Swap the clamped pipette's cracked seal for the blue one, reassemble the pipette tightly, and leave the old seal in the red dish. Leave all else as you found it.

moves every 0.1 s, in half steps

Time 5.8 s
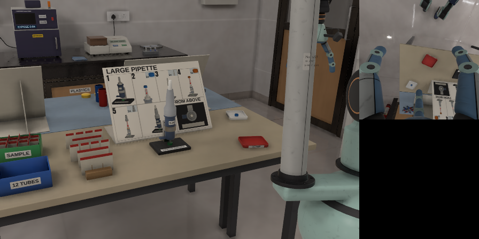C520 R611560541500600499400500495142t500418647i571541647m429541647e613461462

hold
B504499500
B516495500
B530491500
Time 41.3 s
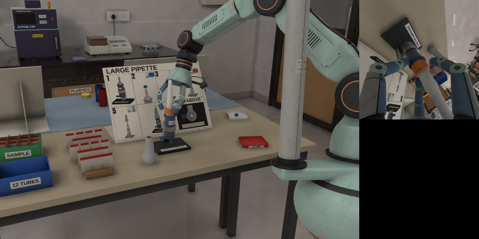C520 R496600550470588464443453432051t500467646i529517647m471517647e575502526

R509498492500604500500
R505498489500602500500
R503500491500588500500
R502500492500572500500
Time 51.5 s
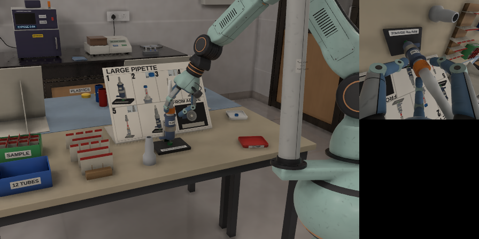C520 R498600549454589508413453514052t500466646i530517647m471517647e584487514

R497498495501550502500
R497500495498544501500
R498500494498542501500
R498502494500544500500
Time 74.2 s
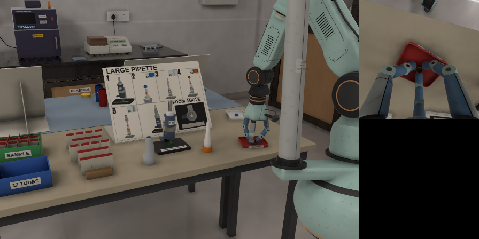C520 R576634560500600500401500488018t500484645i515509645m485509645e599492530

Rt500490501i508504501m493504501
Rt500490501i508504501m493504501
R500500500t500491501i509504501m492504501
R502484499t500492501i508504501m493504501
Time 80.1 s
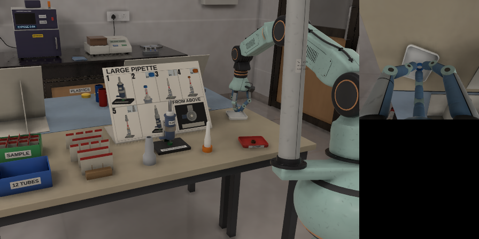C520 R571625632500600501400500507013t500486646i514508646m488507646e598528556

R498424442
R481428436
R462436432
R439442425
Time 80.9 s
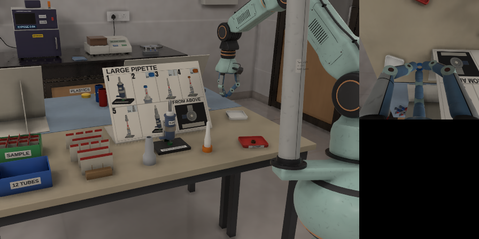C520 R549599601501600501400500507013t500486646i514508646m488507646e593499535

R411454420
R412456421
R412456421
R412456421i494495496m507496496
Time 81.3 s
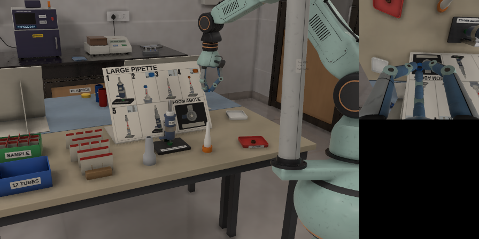C520 R530588583501600501400501507013t500486646i514508646m488507646e586494525

R412458421498498501500
R411460420498492501500
R414466420498482501500
R418480420498450501500
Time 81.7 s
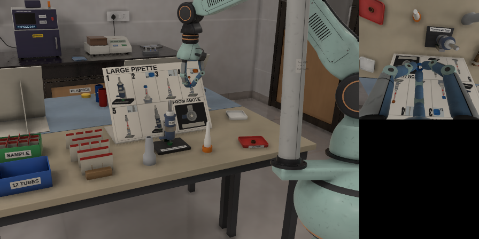C520 R510580566501600501400501500012t500486646i514507645m489506646e579493518

R426492424498420501500i493497497m506497497
R442500438500418500500
R458508454500432500500
R474516472498458501500
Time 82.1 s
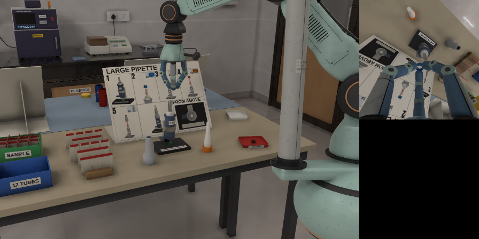C520 R497579552500600501416501446012t500486646i514507646m489507646e572495513

R487524484498482501500
R496530493
R499528498
R498516501
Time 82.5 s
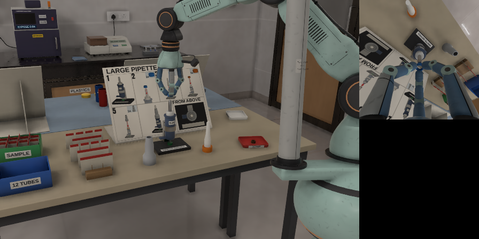C520 R495585550500600500420500440012t500486646i514507646m489507646e570496513

R500506500500500500500
hold
hold
R501504502
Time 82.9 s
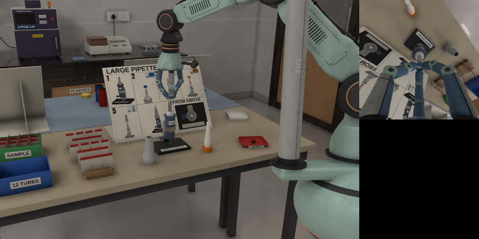C520 R495586550500600500420500440012t500486646i514507646m489507646e570497513

R501510502t500506497i493498497m505496497
R501512502
R500512500
R500512500
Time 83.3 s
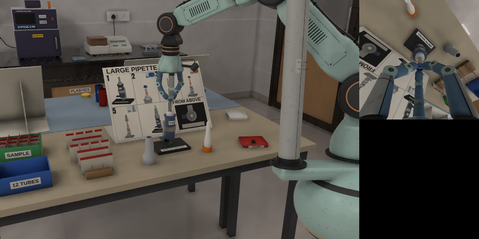C520 R495589550500600500420500440013t500487646i513508646m488506646e570497513

R500512500
R500514500
R500514500
R501518502
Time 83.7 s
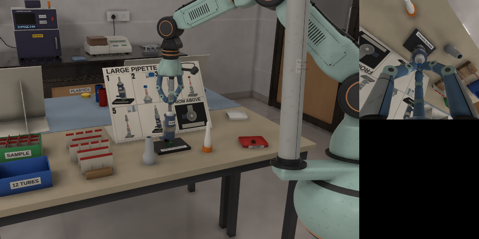C520 R495592550500600500420500440013t500487646i513508646m488506646e569498514

R501524502
R500528500
R500526500i494495497m507496497
R500520500
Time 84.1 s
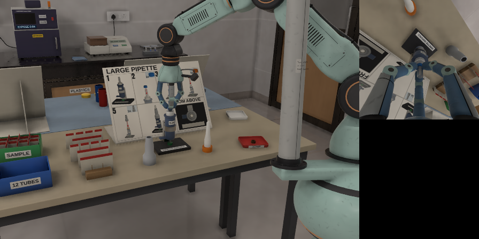C520 R495597550500600500420500440013t500487646i513508646m488507646e568500515

R500512500
R500506500
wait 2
Rt500504498i495497498m505497497
Rt500501499i498499499m502499499
Rt500499500i501500500m499501500
Rt500497500i503502500m497501500
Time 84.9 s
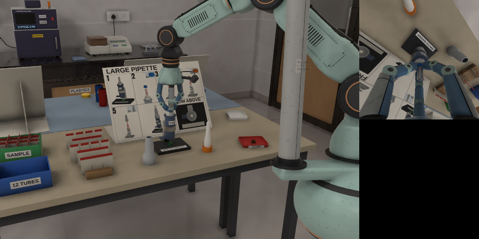C520 R495598550500600500420500440015t500486646i514509646m487508646e567500515

Rt500495500i504502500m496502500
Rt500492500i507504500m493504500
Ri503502500
hold
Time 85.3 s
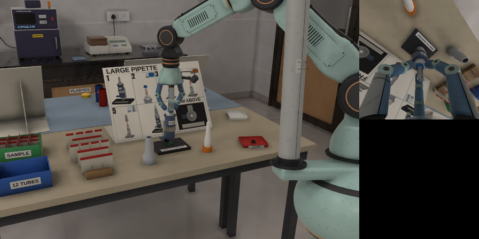C520 R495599550500600500420500440028t500478646i520512646m481511646e567500515

R500496500t500496500i503501500m496502500
R500480500t500497501i503501501
R500462500
R500448500
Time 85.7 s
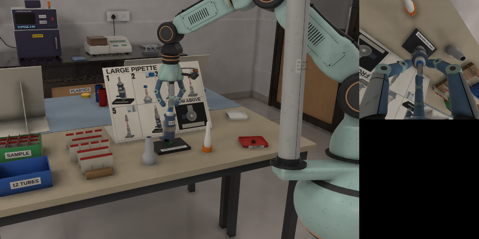C520 R495594550500600500420500440035t500474647i522513647m478513646e568499514

R503440501
R511440498
R526448495
R557474489
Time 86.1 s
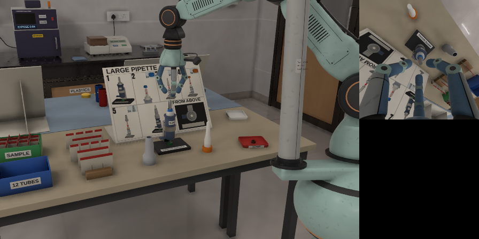C520 R497583549500600500420500440036t500474647i523513647m477513646e573494512

R587504483
R593534482500504500500
R591556481500508500500
R581568485499510498500
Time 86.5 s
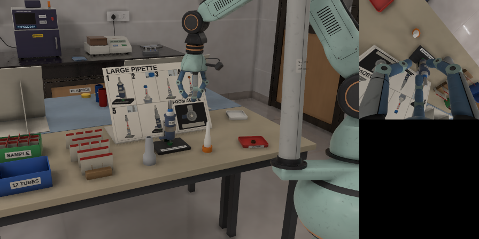C520 R518588545499600501418500442036t500474647i523513647m477513646e586484509

R568568487499510498500
R550554489499508498500
R535536491499506498500
R517516496
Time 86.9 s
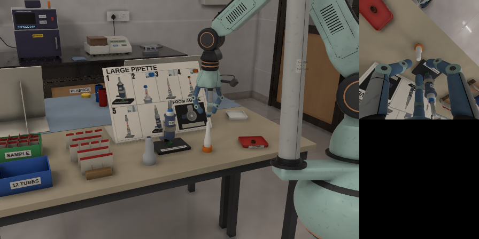C520 R529600543500600500415500447036t500474647i523513647m477513646e590483510

R504506499
hold
hold
R500518500t500501500i499500500m501500500
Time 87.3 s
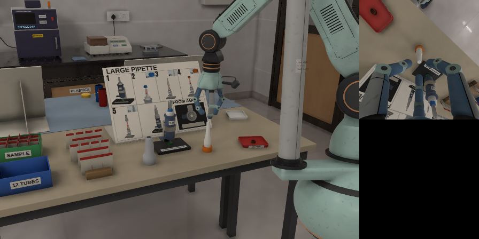C520 R530600543500600500415500448036t500474647i523513647m477513646e590483510

R500538500
R498552501
R498560501
R500566500
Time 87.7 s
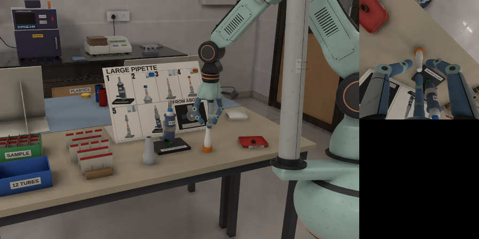C520 R530611543500600500415500448034t500475647i522513647m478513646e584487514

R500564500
R500552500
R502542499
R500530500
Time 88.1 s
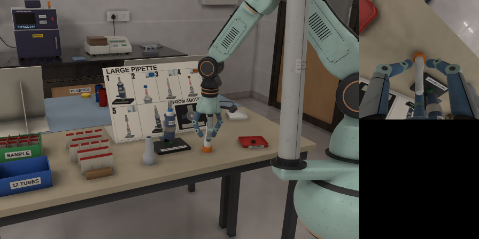C520 R530623543500600500415500448034t500475647i522513647m478513646e579493518

R500524500
R500514500
hold
hold
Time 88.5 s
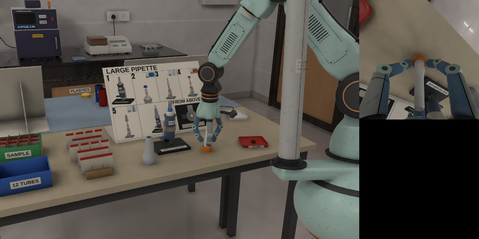C520 R530627543500600500415500448034t500475647i522513647m478513646e577495519

Rt500506500i495497500m504498500
hold
Rt500506500i495497500m504498500
Rt500506500i495497500m504497500
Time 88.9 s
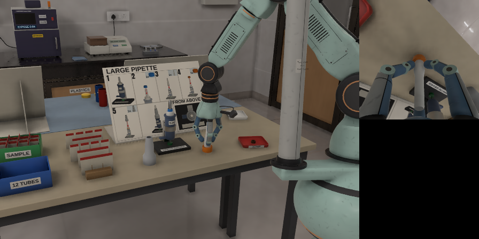C520 R530627543500600500415500448023t500482647i517510647m482511646e578495519

Rt500506500i495497500m504497500
Rt500501500i497498500m504497500
Rt500504498i495497497m504498498
Rt500509495i489493493m510494494
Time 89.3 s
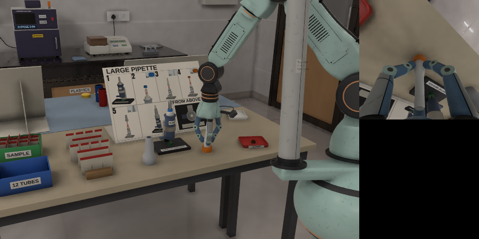C520 R530626543500600500415500448019t500484647i515509647m484510647e578495519

Rt500514493i483490490m516491491
Rt500514493m516491491
hold
hold
R500488500
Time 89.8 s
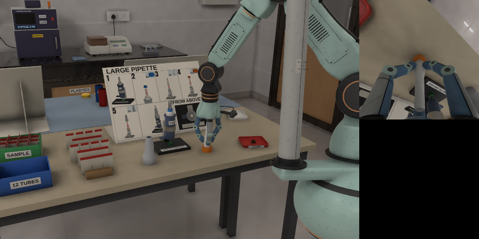C520 R530627543500600500415500448017t500485646i514508646m484509646e578495519

R500476500
R500472500
R500464500
R500438500
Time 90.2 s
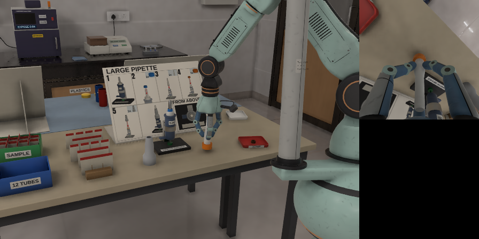C520 R530620543500600500415500448017t500485646i514508646m484509646e580491517

R498412501
R489394502
R478384503
R461386506
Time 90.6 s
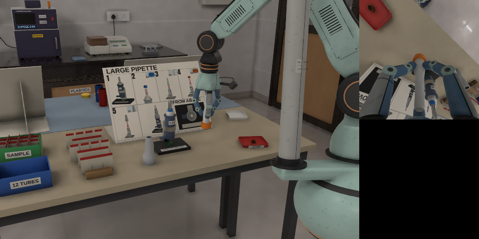C520 R528601543500600500415500448017t500485646i514508646m484509646e589483510

R444388510
R432396513
R424408516
R410438516500492500500
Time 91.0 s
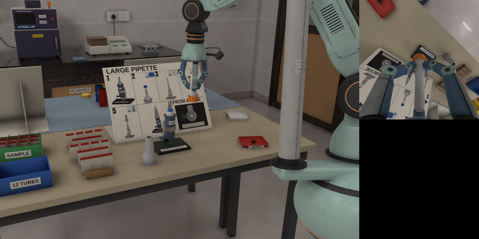C520 R516577546500600500415500448017t500485646i514508646m484509646e587483508

R399470518500486500500
R419498515500486500500
R447514511501490502500
R474524505
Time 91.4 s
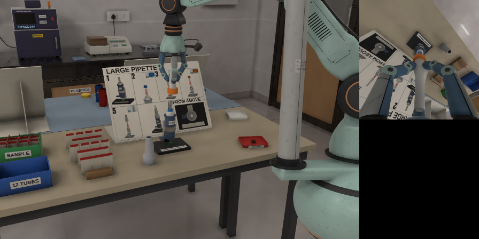C520 R497572549500600500420500440017t500485646i514509646m484509646e574493511

R491528501
R498520501
hold
hold
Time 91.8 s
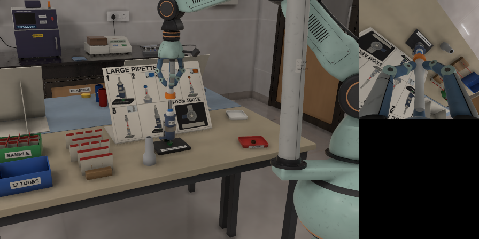C520 R496576549500600500420500440017t500485646i514509646m484509646e572494512

hold
R500510500
R500524500
R498532501
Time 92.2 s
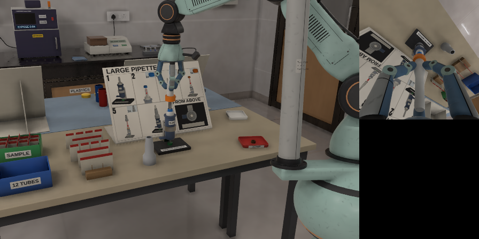C520 R496579549500600500420500440017t500485646i514509646m484509646e572494512

R498532501
R500534500
R500532500
R500524500
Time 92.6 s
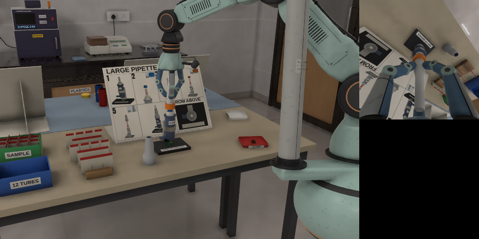C520 R496587549500600500420500440017t500485646i514509646m484509646e570496513

R500514500
R500512500
R500514500
R500514500
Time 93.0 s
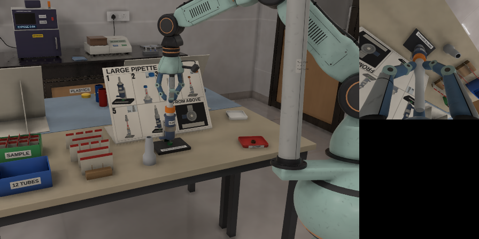C520 R496590549500600500420500440017t500485646i514509646m484509646e570497513

R500512500
hold
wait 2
Rt500506497i492495496m508495496
Rt500501500i499500500m501500500
